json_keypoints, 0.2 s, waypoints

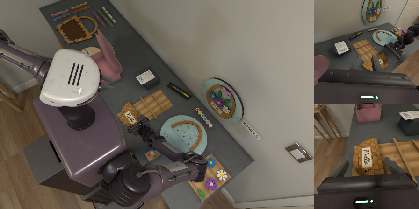R 286 154 907, 0 82 -57, 100 0 0, 110. L 265 340 1108, 69 -51 -51, -59 -81 0, 30. Base. Camera 74 -308 2063, 30 36 -88, 81 -58 4
{"right": {"points": [285.9, 55.7, 976.2, 221.3, 154.1, 907.1, 351.3, 153.9, 907.7]}, "left": {"points": [181.8, 401.0, 1169.3, 250.1, 320.0, 1107.6, 279.6, 360.4, 1107.5]}, "base": [0.0, 0.0, 0.000]}

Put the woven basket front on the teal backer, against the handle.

{"right": {"points": [286.1, 55.1, 975.4, 221.4, 153.4, 906.3, 351.4, 153.3, 906.8]}, "left": {"points": [181.6, 399.8, 1169.6, 249.9, 318.8, 1107.9, 279.4, 359.2, 1107.8]}, "base": [-0.1, 0.2, 0.000]}
